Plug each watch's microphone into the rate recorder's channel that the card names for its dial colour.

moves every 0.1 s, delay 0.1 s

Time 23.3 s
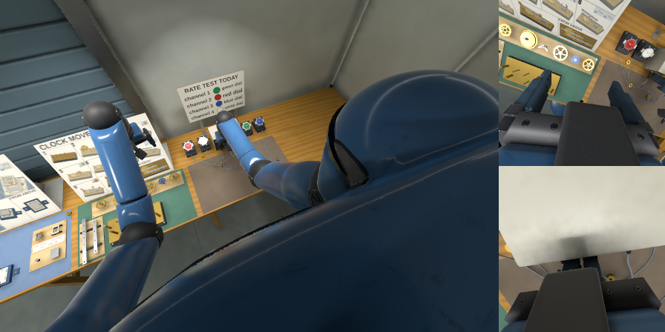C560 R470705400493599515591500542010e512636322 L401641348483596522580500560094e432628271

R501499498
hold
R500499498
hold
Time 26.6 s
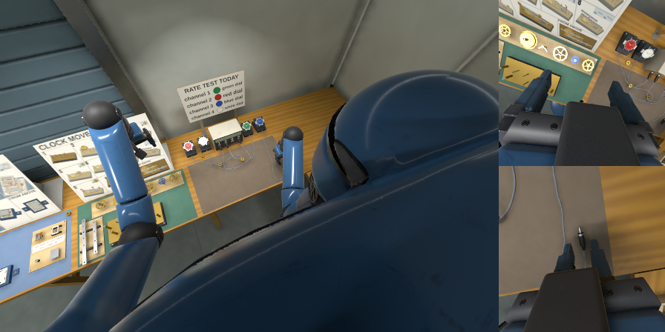C560 R538703378494598516593500537028e537650289 L401641348483596522580500560094e432628271

R500514500500499501500
R500519500
R500519500500499500500
R500515500
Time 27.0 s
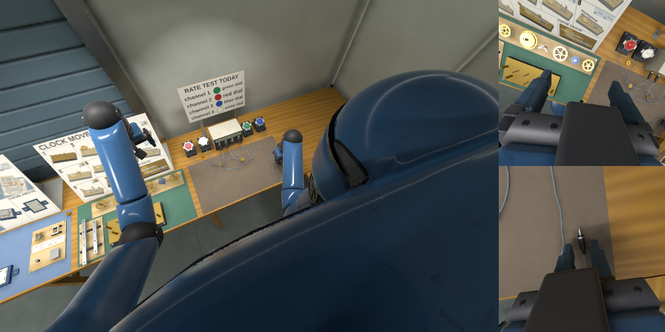C560 R538710378493598516593500538028e537650289 L401641348483596522580500560094e432628271

R500511500
hold
R500501499
R500501499500500500472
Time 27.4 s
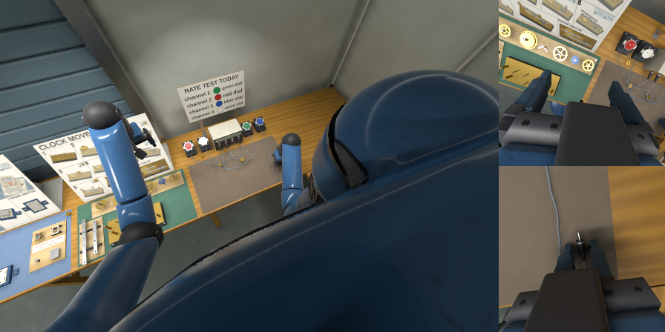C560 R538713379493598516592500538028e537650290 L401641348483596522580500560094e432628271

hold
hold
hold
hold
hold
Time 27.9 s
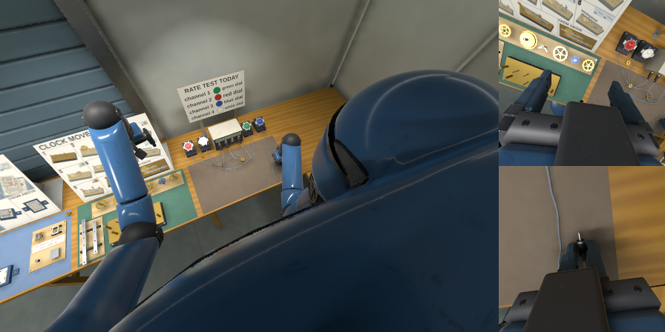C560 R538713379493598516592500538011e537650290 L401641348483596522580500560094e432628271

hold
hold
hold
hold
R499489501
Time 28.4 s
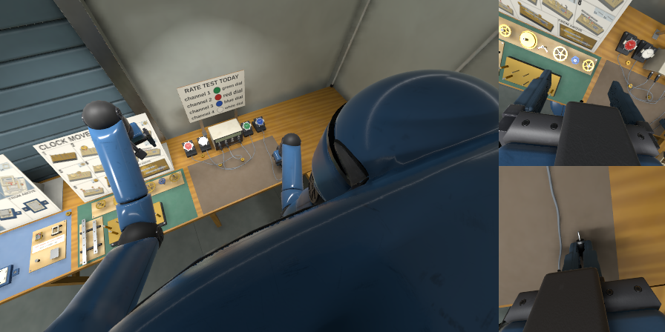C560 R538713378493598516592500538010e537650289 L401641348483596522580500560094e432628271

R498475501
R496461502
R492453503
R483452505500499500500
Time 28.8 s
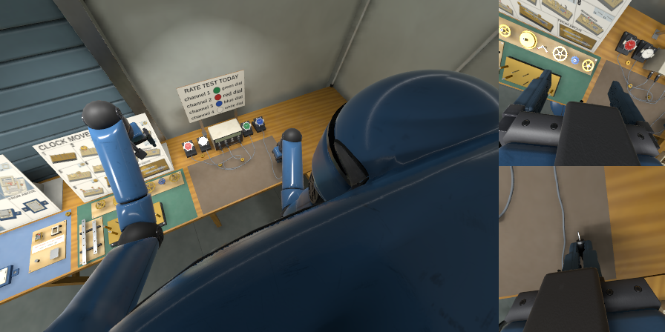C560 R537701379493598516592500538010e537650290 L401641348483596522580500560094e432628270

R474458507
R462473511499499500500
R453488515
R449496516500499501500
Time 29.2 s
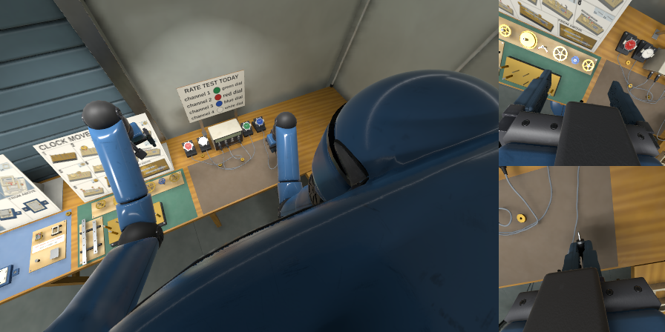C560 R523686383494599516592500539010e534649298 L401641348483596522580500560094e432628271

R449499515
R449502515500499501500
R450506515
R453514514
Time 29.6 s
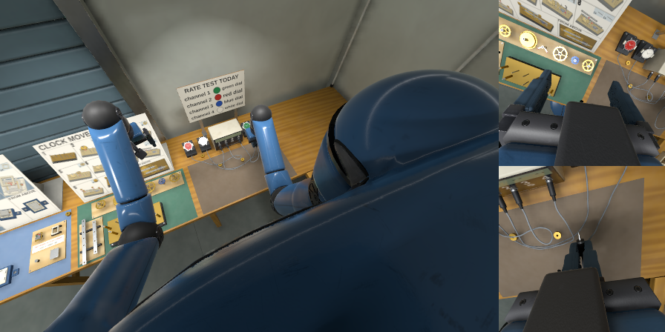C560 R501686389493599515592500540010e527646307 L401641348483596522580500560094e432628271

R457524513
R466532513501499501500
R475534513
R486528511
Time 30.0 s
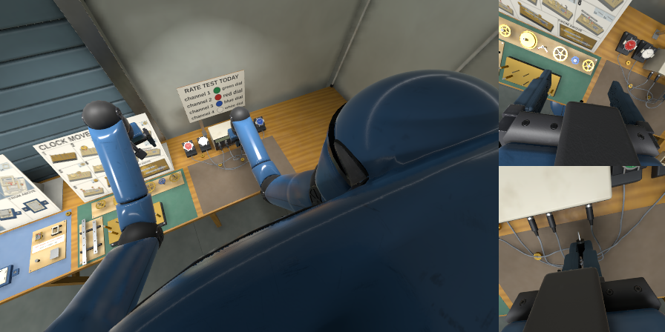C560 R484698395493599515591500541010e520642314 L402641348483596522580500560094e432628271

R494519509
R498510505
R500503501500500500500
hold
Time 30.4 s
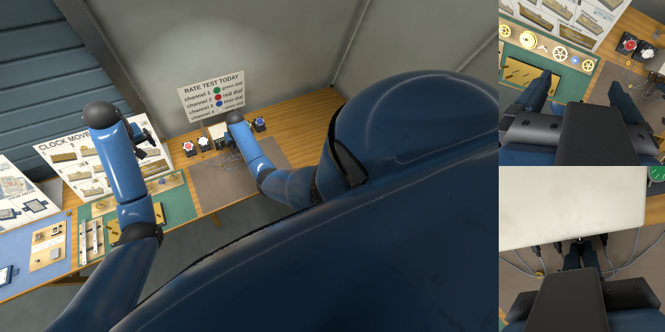C560 R481705398492599516591500541010e518640317 L401641348483596522580500560094e432628270

hold
R499500501
R498500504500499500500
R498500505
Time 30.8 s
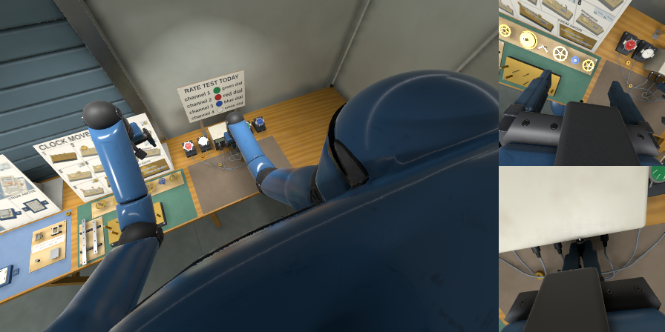C560 R480705399493599515591500542010e518640318 L401641348483596522580500560094e432628271

R498499506
R497500507
R496500509
R495500511501500500500
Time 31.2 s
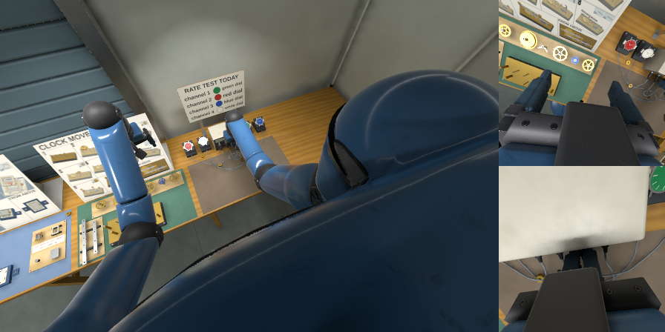C560 R479705402493599515591500542010e516638321 L401641348483596522580500560094e432628271

R495500512
R495500511
hold
R499500502
